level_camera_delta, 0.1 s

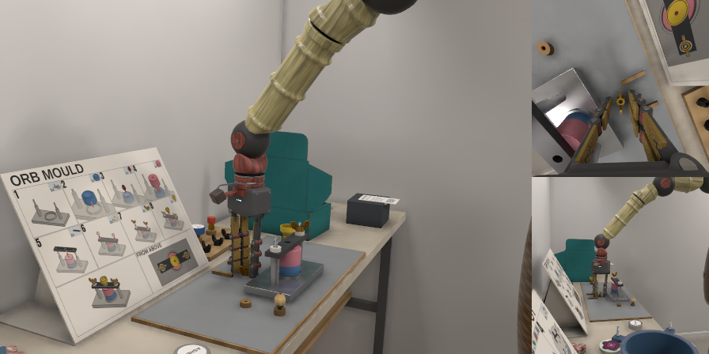R -26 409 1115, 0 100 1, -66 -1 76, 33. Camera 1259, 1 19 98, 100 -4 0

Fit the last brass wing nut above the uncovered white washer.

R500500500500500500475
